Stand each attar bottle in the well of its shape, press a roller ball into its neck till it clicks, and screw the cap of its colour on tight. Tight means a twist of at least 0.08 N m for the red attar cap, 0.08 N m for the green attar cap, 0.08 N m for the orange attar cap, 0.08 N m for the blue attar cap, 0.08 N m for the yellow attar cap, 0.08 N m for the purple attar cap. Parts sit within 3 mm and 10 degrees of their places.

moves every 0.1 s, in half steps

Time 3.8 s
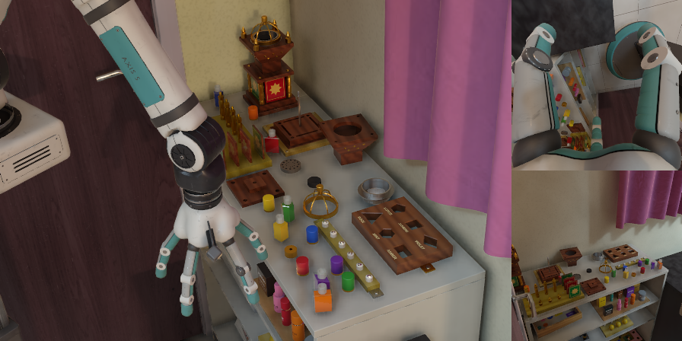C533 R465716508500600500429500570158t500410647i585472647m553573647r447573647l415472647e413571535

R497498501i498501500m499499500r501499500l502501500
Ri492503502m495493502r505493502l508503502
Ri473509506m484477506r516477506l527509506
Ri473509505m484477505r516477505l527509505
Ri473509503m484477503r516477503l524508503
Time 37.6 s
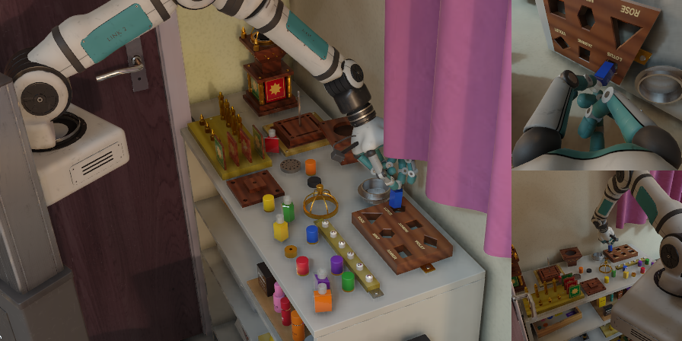C533 R556752615540585465539519590014t500486646i479507588m490487612r493513647l461487646e460629617

R501498498505512491500
R500498500505514491500
R498498499507514492500
R498500499504514493500
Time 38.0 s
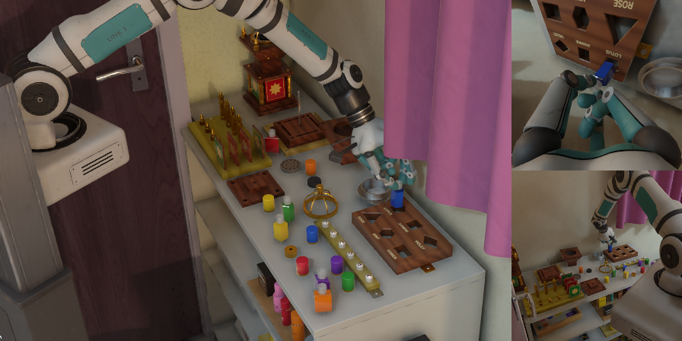C533 R557752615542584464549512586014t500486646i479507588m490487612r493513647l461487646e459629617

R498502499504512493500
R497504501504508495500
R498506499
R498508499
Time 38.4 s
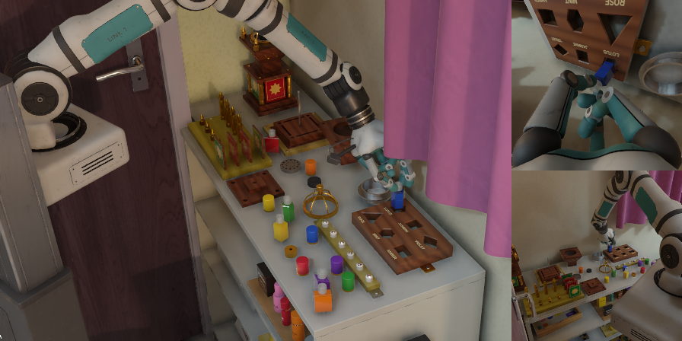C533 R557753615542583464555508583014t500486646i479507588m490487612r493513647l461487646e460630617

R498510499
R498508499
R498508499
R498508499
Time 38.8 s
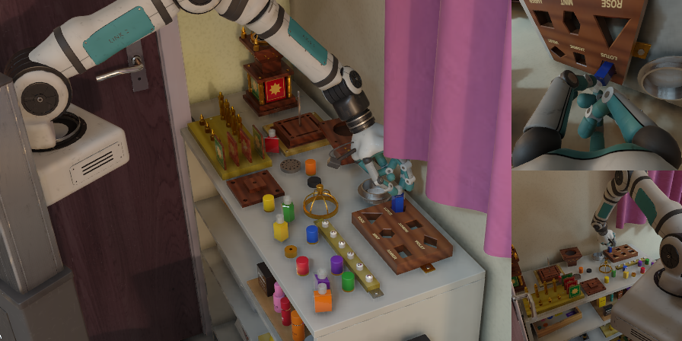C533 R557756615542583464555509583014t500486646i479507588m490487612r493513647l461487646e461632618

R498508499
R498508499
R498506499
R498504499
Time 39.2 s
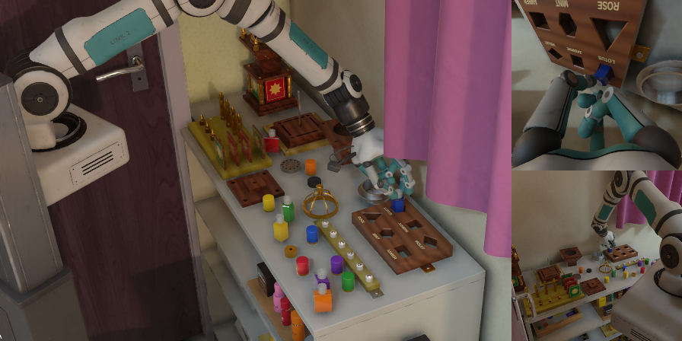C533 R557758615542583464555509583014t500486646i479507588m490487612r493513647l461487646e461634618

hold
hold
hold
Rt500491498r496505500
hold
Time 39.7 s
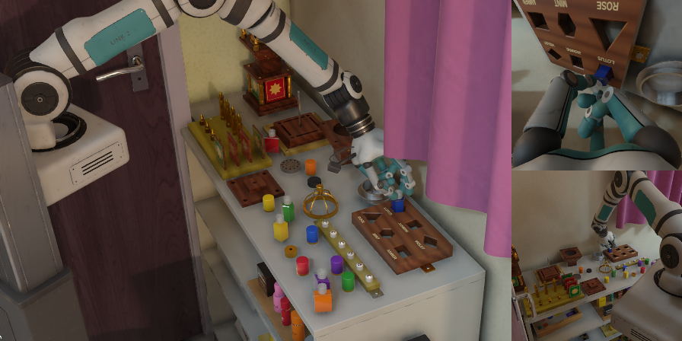C533 R557759615542583464555509583015t500485645i479507588m490487612r493513647l461487646e461634618

Rt500490499r496505500
Rt500490501r496505500
Rt500495502r495505500
hold
